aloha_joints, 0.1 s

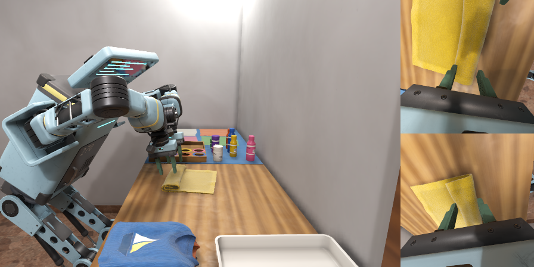R joints 151 26 -117 120 -86 59 0, 457 -67 69, 18 12 -98, -98 2 -18, 46. L joints 141 31 -107 120 89 -69 -2, 458 78 68, 18 -12 -98, -98 0 -18, 47. Torso joints 304. Base. Camera 668 -1079 455, -8 97 -22, 100 9 2
[2.464, 0.544, -1.863, 2.097, 1.554, -1.197, -0.033, 0.42, 2.633, 0.449, -2.042, 2.088, -1.503, 1.031, 0.009, 0.42, 0.304, 0.000, 0.000, 0.000]

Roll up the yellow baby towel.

[2.459, 0.544, -1.865, 2.097, 1.549, -1.195, -0.031, 0.42, 2.628, 0.447, -2.045, 2.086, -1.507, 1.029, 0.010, 0.42, 0.304, 0.000, 0.000, 0.000]
